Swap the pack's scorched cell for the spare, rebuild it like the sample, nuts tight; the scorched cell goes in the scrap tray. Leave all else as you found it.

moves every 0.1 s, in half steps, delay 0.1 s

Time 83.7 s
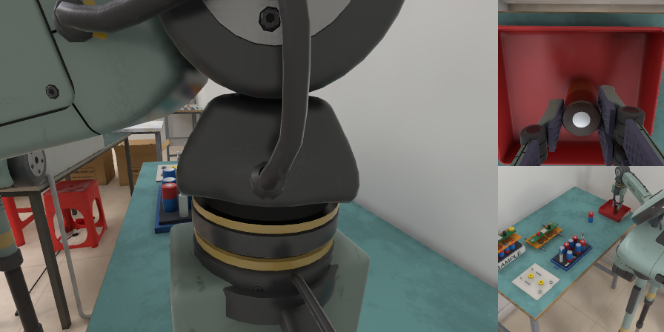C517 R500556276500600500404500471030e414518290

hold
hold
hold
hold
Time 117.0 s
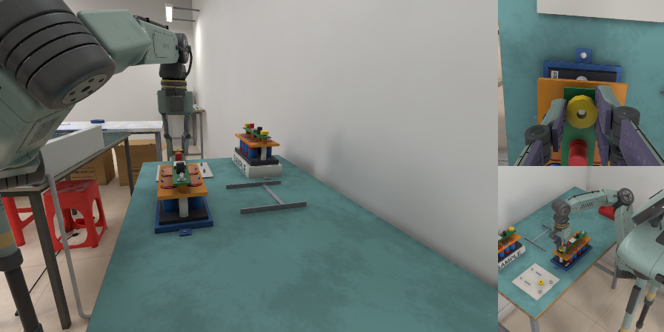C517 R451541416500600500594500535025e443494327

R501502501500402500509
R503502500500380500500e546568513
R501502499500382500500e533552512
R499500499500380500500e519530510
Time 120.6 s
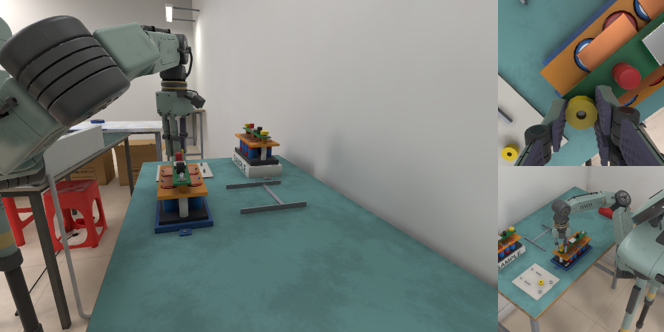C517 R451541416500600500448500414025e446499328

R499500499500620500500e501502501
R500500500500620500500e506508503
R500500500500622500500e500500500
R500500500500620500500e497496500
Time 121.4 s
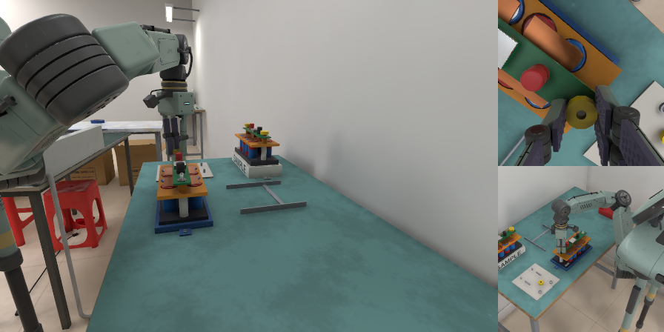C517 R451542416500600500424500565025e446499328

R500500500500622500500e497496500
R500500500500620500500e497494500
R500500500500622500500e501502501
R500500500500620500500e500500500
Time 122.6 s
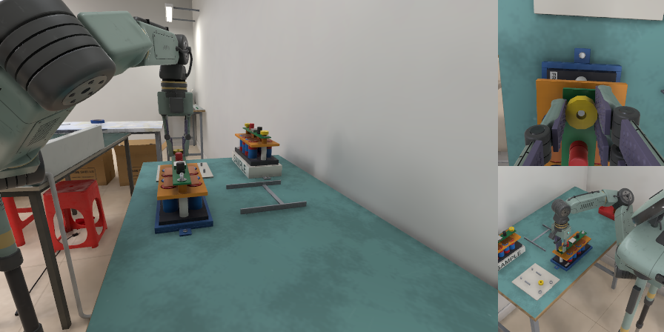C517 R451542416500600500594500533025e443495327

R500500500500450500509
R500500500500406500500
R501500499500384500500
R500500500500380500500e537556516
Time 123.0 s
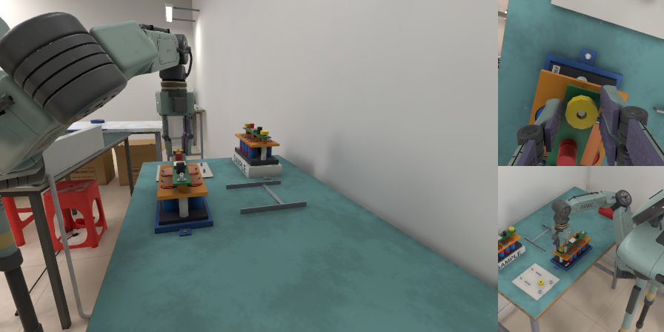C517 R451542416500600500578500563034e447501328

R500500500499382499500e517524511
R500500500499378499500e503502506
R500500500500380500500e497496500
R500500500500378500500e501502501
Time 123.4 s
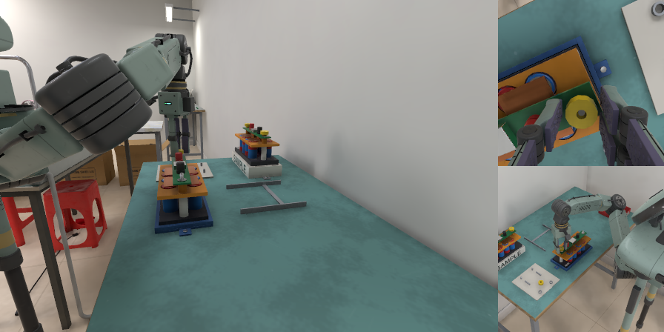C517 R451542416500600500502500600034e452508330

R500500500500380500500e501502501
R500500500500380500500e499498501
R500500500500378500500e497494500
R500500500500380500500e497492500
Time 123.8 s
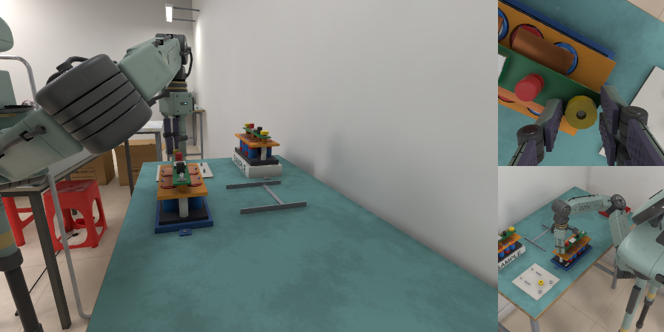C517 R451542416500600500423500564034e452508330

R500500500500378500500e501502501
R500500500500382500500e503504503
R500500500500382500500e500500500
R500500500500382500500e496494499
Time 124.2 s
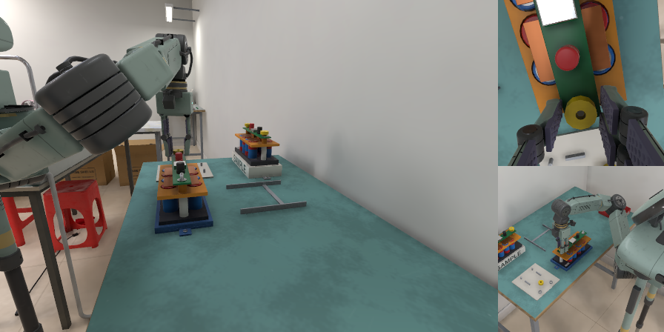C517 R451542416500600500402500482034e452508330

R500500500500380500500e500502500
R500500500500378500500e503504503
R500500500500376500500e501500501
R500500500500378500500e497494497
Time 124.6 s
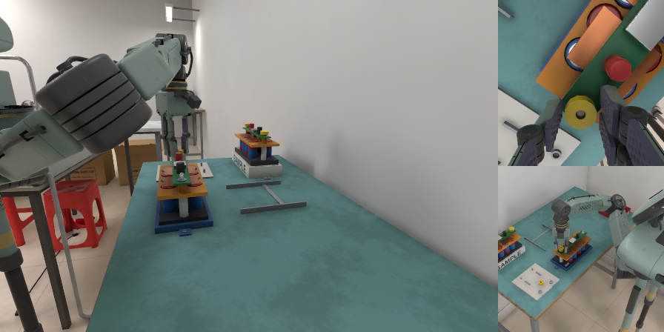C517 R451541416500600500450500413034e452508330

R500500500500378500500e501502501
R500500500500380500500e503506500
R500500500500380500500e500502500
R500500500500380500500e501504499
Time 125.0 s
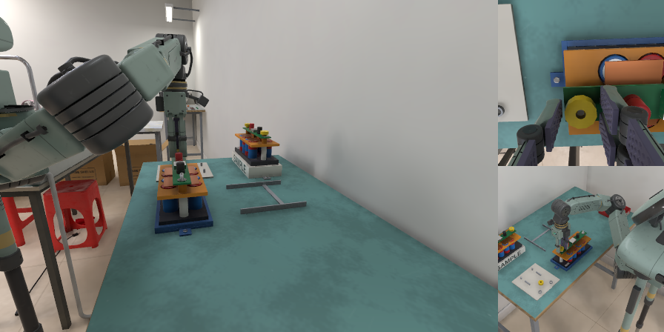C517 R451542416500600500536500407034e452508330

R500500500500380500500e504508501
R500500500500396500486e511520505
R500500500500478500500
R500502500500566500500e479464488
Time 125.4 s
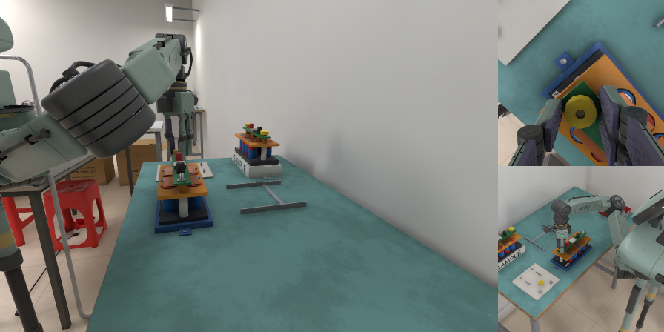C517 R451541416500600500593500464034e453510331

R500500500500612500500e460434481
R500500500500622500500
R499500499500620500500e477466492
R499500499500622500500e491490497
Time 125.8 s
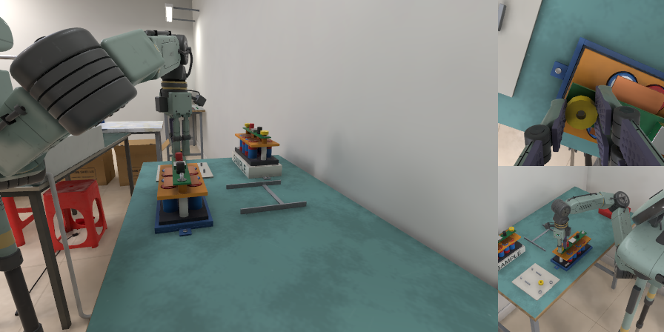C517 R451542416500600500554500416025e447501328

R499500499500622500500e503504500
R499500499500620500500e500498500
R500500500500620500500e497494500
R500500500500622500500e500500500
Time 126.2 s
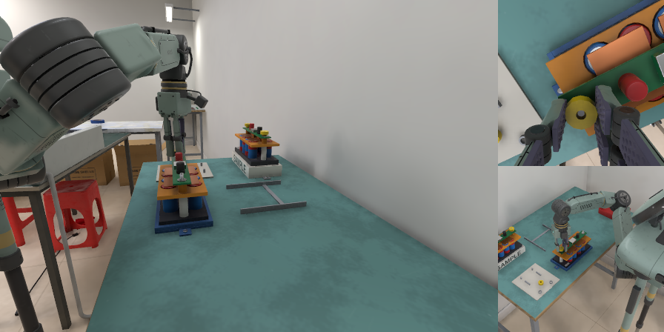C517 R451542416500600500470500405025e446499328

R500500500500620500500e504506501
R500500500500622500500e501502501
R500500500500620500500e500502500
R500500500500622500500e496496499
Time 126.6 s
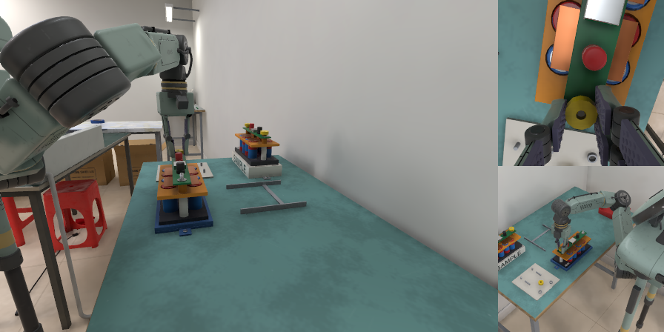C517 R451542416500600500407500463025e447499328

R500500500500622500500e499496499
R500500500500620500500e503502500
R500500500500620500500e506508500
R500500500500620500500e499500499
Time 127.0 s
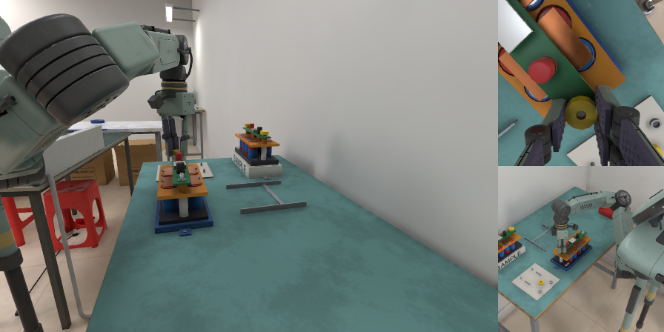C517 R451542416500600500413500548025e446499328

R500500500500618500500e497496500
R500500500500620500500e499500499
R500500500500620500500e500502500
R500500500500620500500e503504500
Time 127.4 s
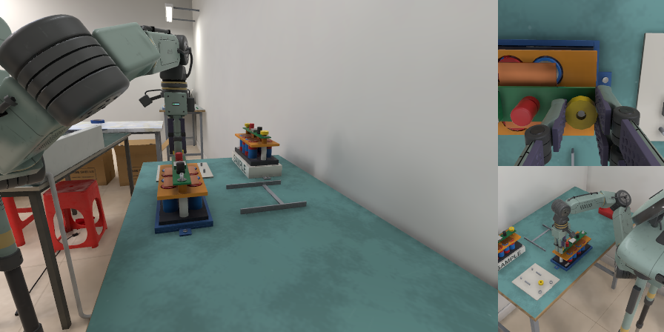C517 R451542416500600500481500598025e446499328

R500500500500622500500e497494500
R500500500500622500500e496492499
R500500500500622500500e490488499
R501500499500614500500e489486497
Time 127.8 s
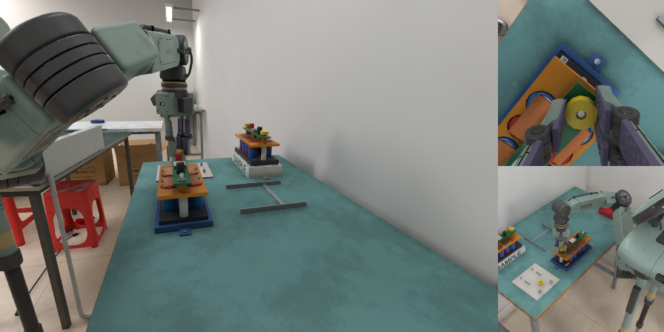C517 R451542416500600500563500577025e446499327

R501500499500572500500
hold
hold
R500500500499500499500
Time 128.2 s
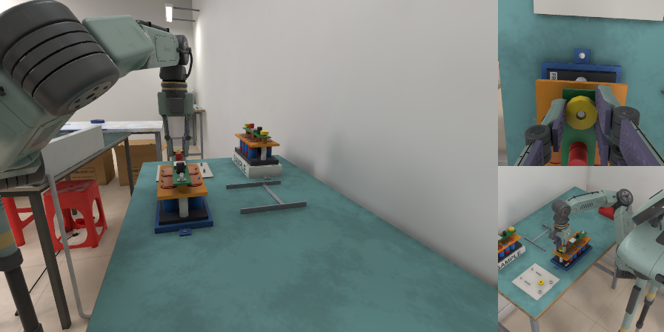C517 R451542416500600500594500533025e444496327

hold
R501500499500500500500
R501500499500492500510
R501500499500450500509
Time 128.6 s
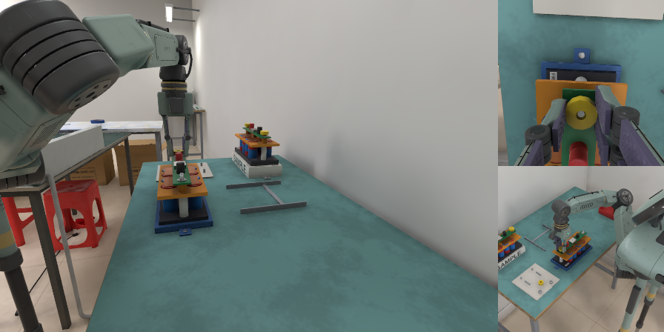C517 R451542416500600500594500533025e444496327

R500500500500406500500
R500500500500384500500
R500500500500380500500e529546514
R500500500500380500500e509514505
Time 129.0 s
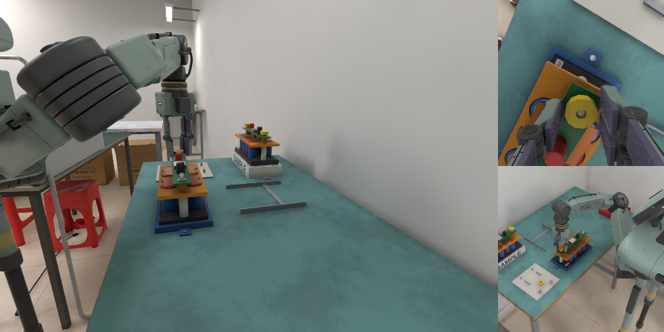C517 R451542416500600500562500579034e450506329

R499500501500380500500e503502506
R500500500500380500500e501500501
R500500500500380500500e501502501
R500500500499380499500e499496499
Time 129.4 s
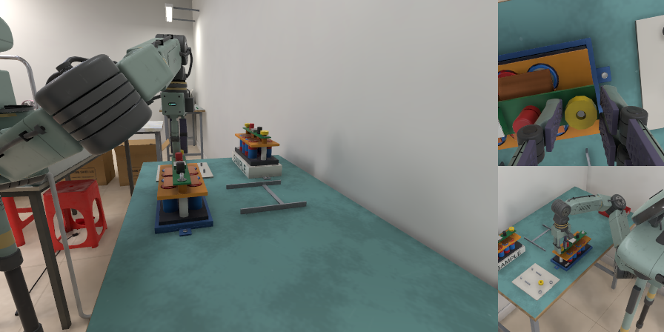C517 R451542416500600500478500598034e452508330

R500500500499380499500e502500504
R500500500500378500500e499498499
R500500500500380500500e496494499
R500500500500380500500e497496497
